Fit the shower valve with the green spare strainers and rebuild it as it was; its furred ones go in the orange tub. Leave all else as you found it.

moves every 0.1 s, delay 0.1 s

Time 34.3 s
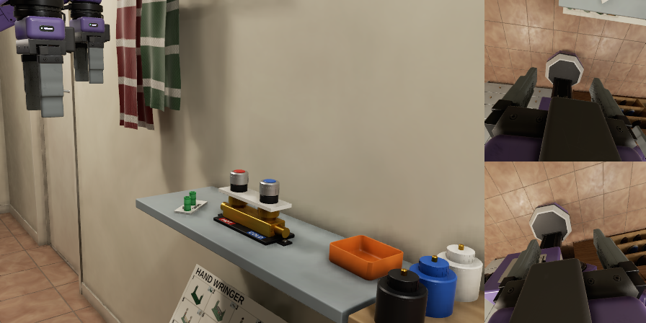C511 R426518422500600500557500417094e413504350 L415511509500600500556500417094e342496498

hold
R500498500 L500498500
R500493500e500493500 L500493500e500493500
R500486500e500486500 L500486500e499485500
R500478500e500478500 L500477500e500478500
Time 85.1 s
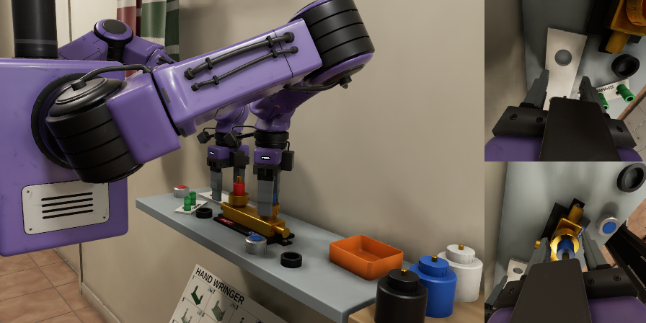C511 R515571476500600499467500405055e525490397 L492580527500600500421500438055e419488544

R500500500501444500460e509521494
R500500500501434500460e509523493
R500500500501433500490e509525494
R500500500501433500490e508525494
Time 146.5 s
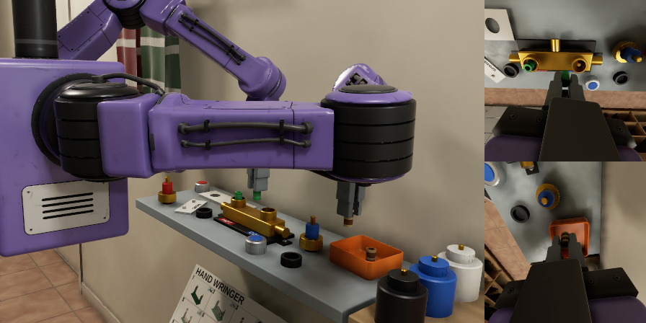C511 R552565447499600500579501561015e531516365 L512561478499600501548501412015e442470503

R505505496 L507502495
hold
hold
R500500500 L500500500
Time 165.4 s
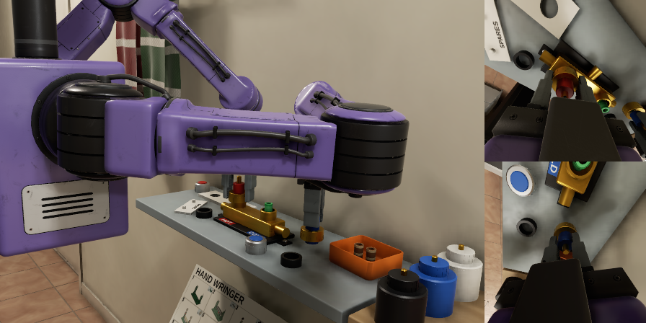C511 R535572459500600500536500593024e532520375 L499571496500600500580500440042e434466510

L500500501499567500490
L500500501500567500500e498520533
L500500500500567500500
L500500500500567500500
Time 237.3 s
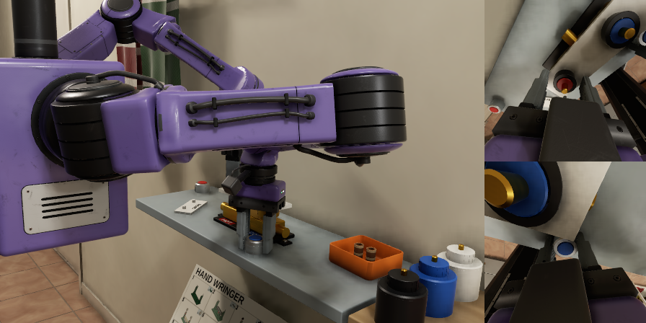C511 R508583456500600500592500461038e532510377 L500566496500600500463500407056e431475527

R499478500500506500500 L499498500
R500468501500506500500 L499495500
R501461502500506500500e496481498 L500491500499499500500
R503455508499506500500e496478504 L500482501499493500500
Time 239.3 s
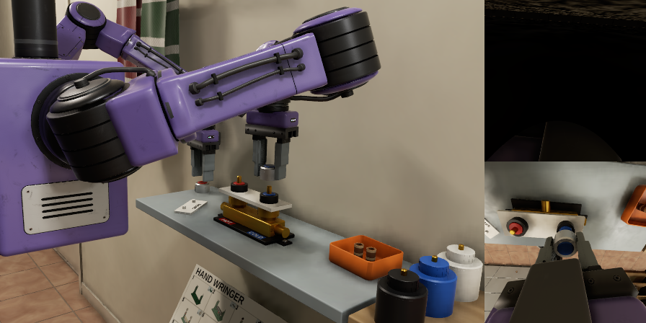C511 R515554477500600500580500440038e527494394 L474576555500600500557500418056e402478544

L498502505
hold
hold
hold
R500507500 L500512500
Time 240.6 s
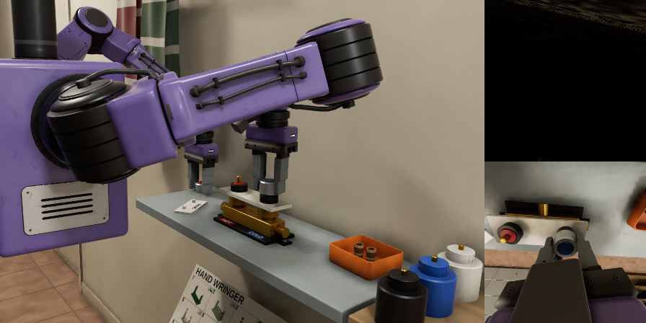C511 R515561476501600501580500440038e528497394 L473584556500600500562501421053e406481545

R500515500 L501501501500500500461
hold
hold
R500510500 L502498501
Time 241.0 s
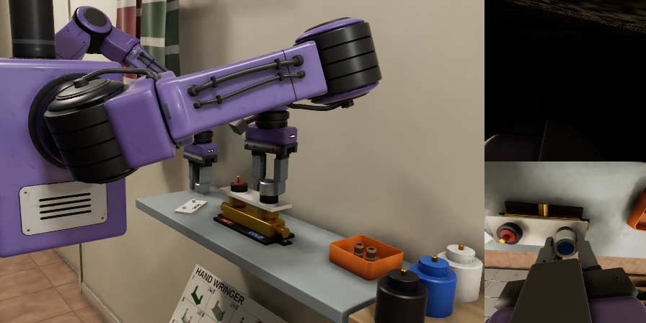C511 R515561476501600501580500440038e528497394 L473584556500600501562501421039e406481545

R500505500e501504502 L502495501
R500501500e501503501 L502491501
R500498501 L501489501
L500491501
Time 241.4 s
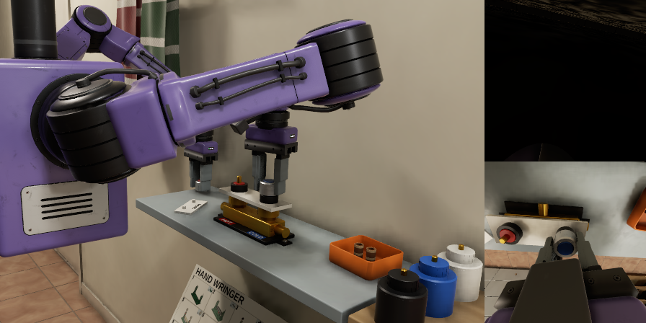C511 R515561476500600500580500440038e528498394 L473582556500600500562500421039e405480544

hold
L500498500
hold
hold
L503495490500498500500e500498498
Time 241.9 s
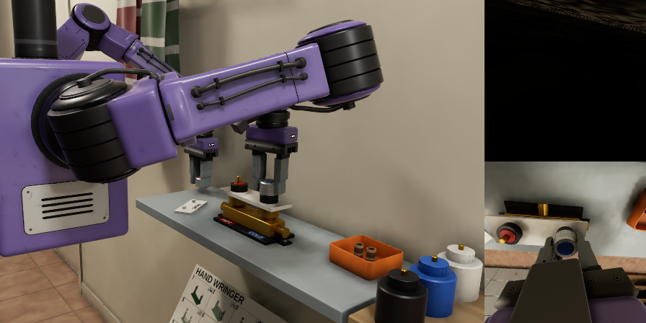C511 R515561476500600500580500440038e528498394 L473580556500600500562501421039e404479544

R500500500500500500518 L507489480500496500500
L512482467500495500500
R500500500 L515478460499495500500
L517475453499495500500
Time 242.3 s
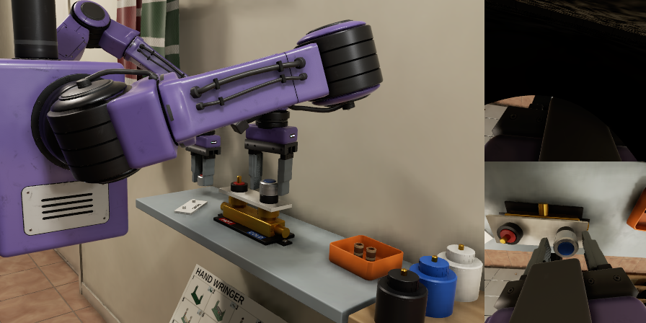C511 R515561477501600500580500440056e528498394 L476576549500600501565501424039e407475540

L518473449500495500500e514480478
R499497500 L519472447500495500500
R499492500 L519473446500495500500
R500484500 L520474446499495500500
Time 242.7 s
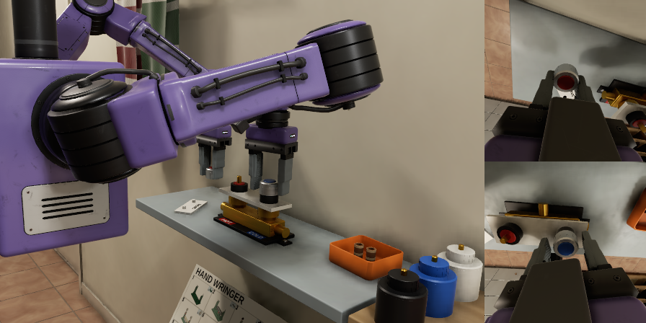C511 R515561477500600500580500440056e528497394 L484566531500600501570501429039e413467531

R500477498500501501500 L520475446499495500500e516485472
R502472490500505500500 L520475446499495499500e516488472
R503469479500511500538 L519476446500495499500e516489472
R504470465500515500500 L518481449500495500500
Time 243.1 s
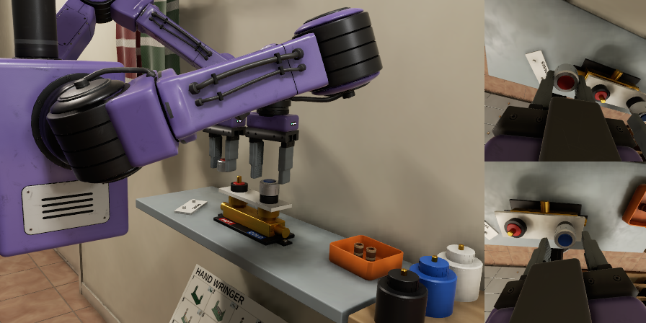C511 R515553475500600500578500437056e527492390 L492557512500600500575500433039e419462521

R505472455500517500500e494486455 L516486454500495500500
R506475449500517500500e493492450 L512495465499495500500
R507478448499517501500 L509501477499495499500
R506480453499517501500 L504503489
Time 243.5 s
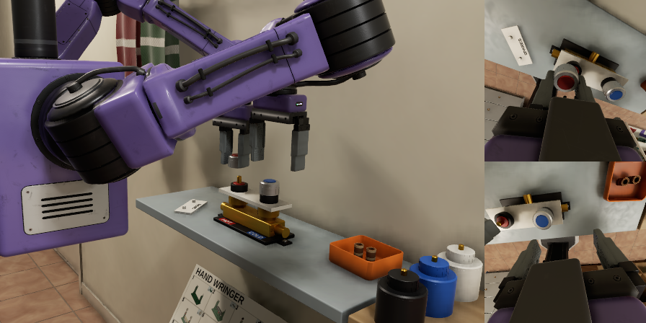C511 R518543459501600501563501423094e525488373 L498553497500600500579501438039e425461513

R504483459499517501500
R503488468499517500500
R503492476499516500500 L500500500
R502496486499511500500
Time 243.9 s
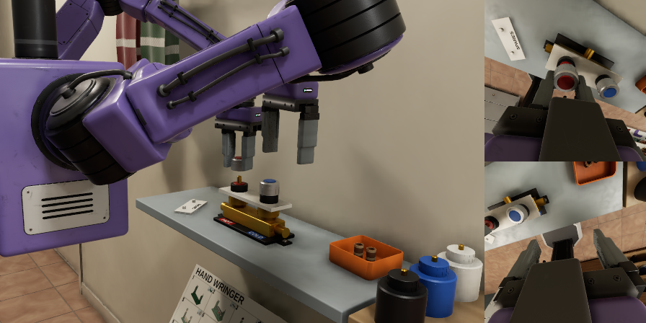C511 R520537445500600501546501411094e521486360 L498554495500600500580500440039e425461512

hold
hold
hold
hold
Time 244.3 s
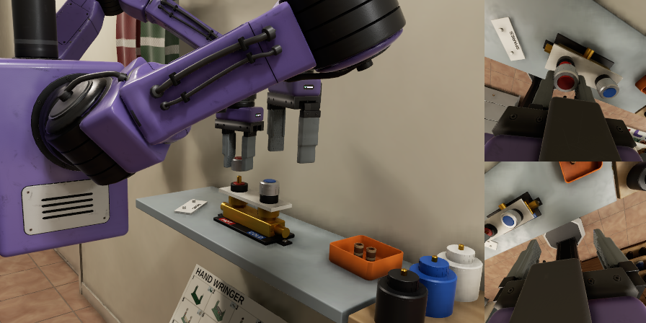C511 R520536443500600500539500408094e521486359 L499554495500600500580500440039e426461512

L499507500
L499513500
L499517500
L499515500
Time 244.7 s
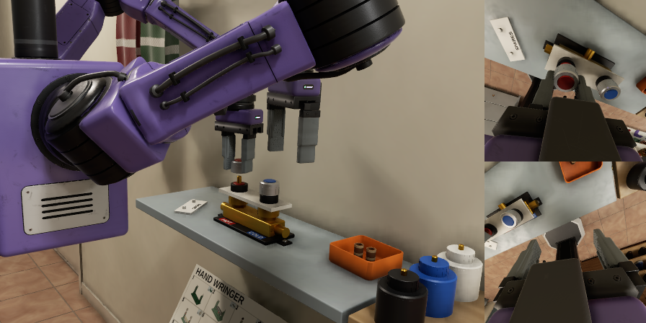C511 R520536443500600500539500408094e521486359 L498557495500600500580500440039e427462512

L499513500
L500515501501500500500
L501512501
L500511501
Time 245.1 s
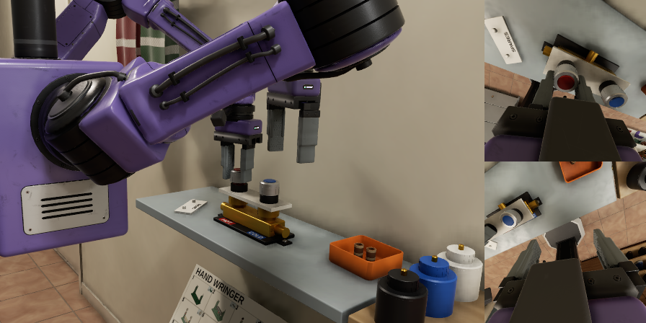C511 R520536443500600500539500408094e521486359 L498561495500600500580500440039e429462512

L500513501
L500515501
hold
hold
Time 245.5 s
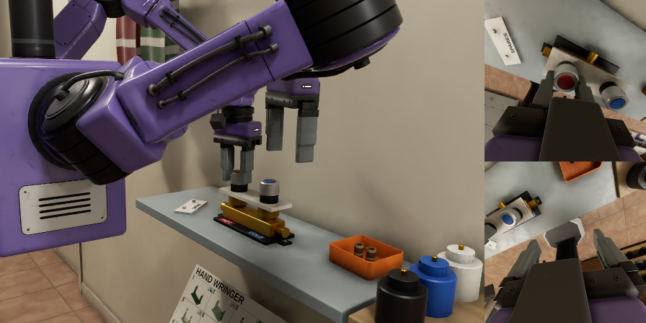C511 R520536442500600500539500408094e521486359 L498561494502600502580500440039e429462511

L500510501
L500506501
L500502501498500502500
L500499501
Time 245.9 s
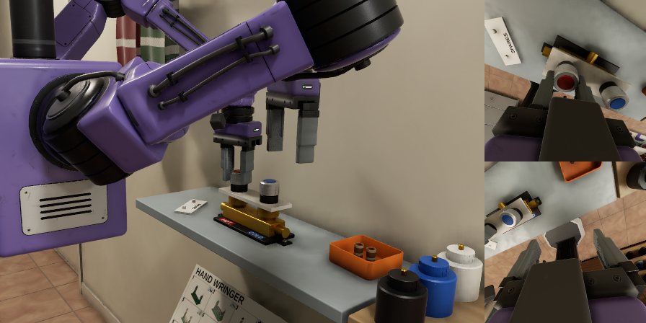C511 R520536443500600500539500408094e521486359 L498561495501600501580500440039e429462511

L500498501
hold
hold
L500499501
L500500501500500501518e501502504
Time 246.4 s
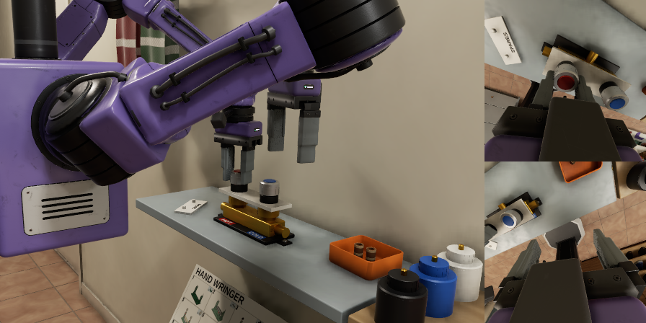C511 R520536443500600500539500408094e521486359 L498561495500600500580500440039e428462511

hold
hold
R500500500
hold
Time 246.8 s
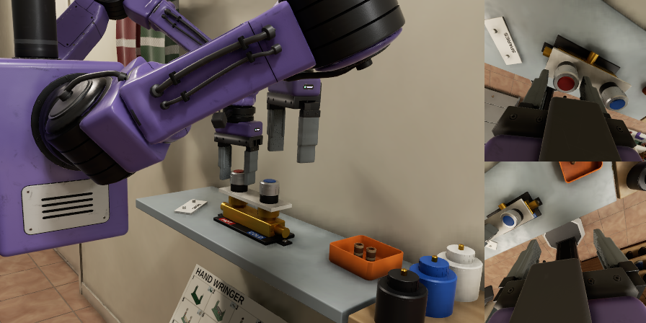C511 R520536443500600500539500408094e521486359 L498561495500600500580501440057e429463512

L500497500
L500493500
L500484500
L499477501
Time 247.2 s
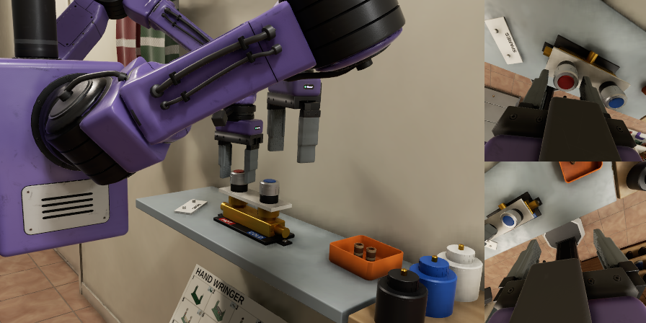C511 R520536443500600500539500408094e521486359 L498559495500600500580501440057e428462512

L492471504
L483468509500500500537
L470469516
L461472521e453488517
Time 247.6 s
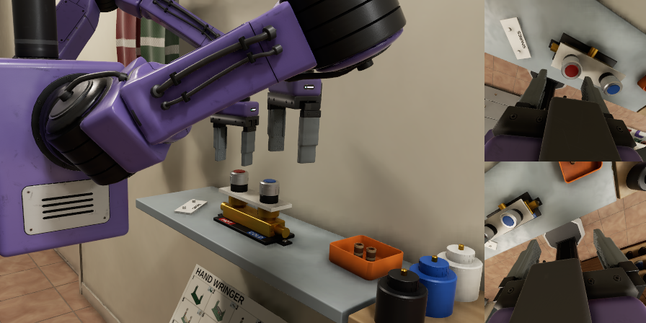C511 R521536443500600500539500408094e521486359 L493548497500600501580500440092e419458513

L455476524
L454478525e447498524
L458481523e450505529
L462484521e456514534
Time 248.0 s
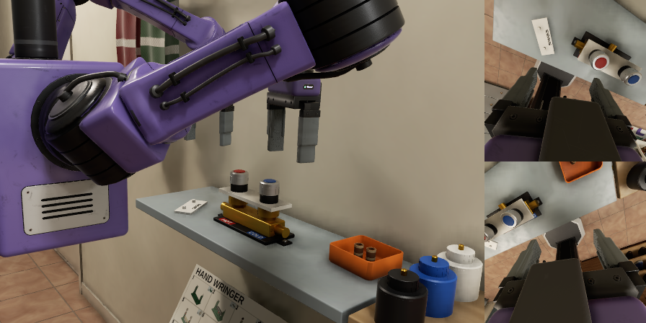C511 R520536443500600500539500408094e521486359 L477540505500600500580500440094e399456520

L471488517e467517531
L479492512e477516524
L489496507e488510514
hold
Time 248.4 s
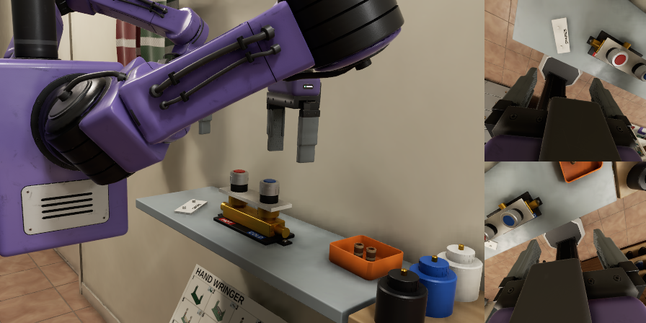C511 R520536443500600500539500408094e521486359 L468536510500600500580500440094e389462529

hold
L500500499
hold
hold
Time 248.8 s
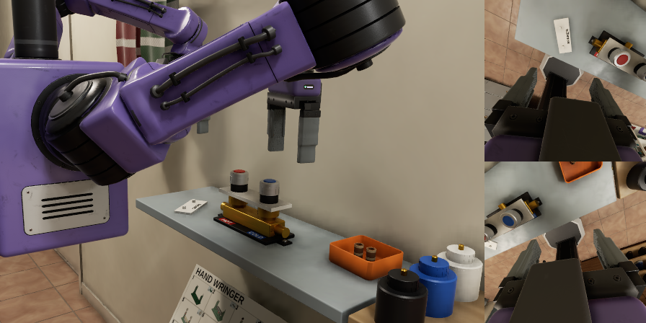C511 R520536443500600500539500408094e521486359 L468536510500600500580501440094e389462529

hold
hold
hold
hold
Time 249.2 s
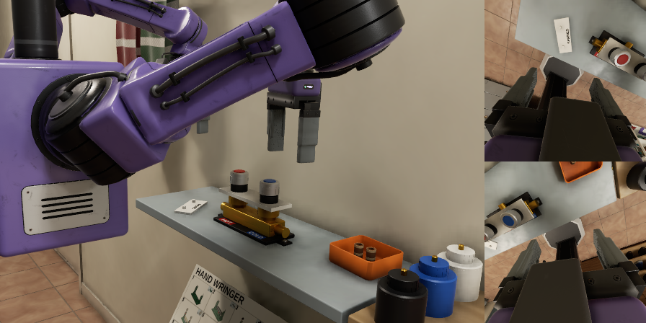C511 R520536443500600500539500408094e521486359 L468536510500600500580501440094e389462529

hold
hold
hold
hold
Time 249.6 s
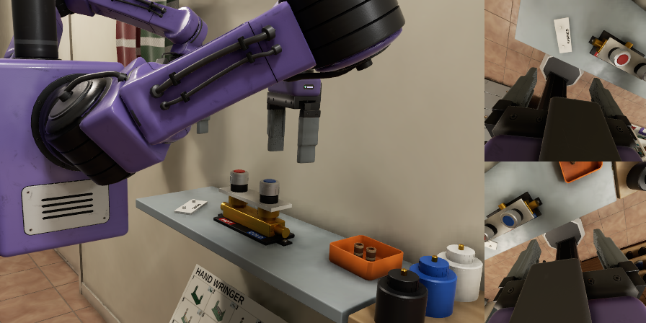C511 R520536443500600500539500408094e521486359 L468536510500600500580501440094e389462529

done
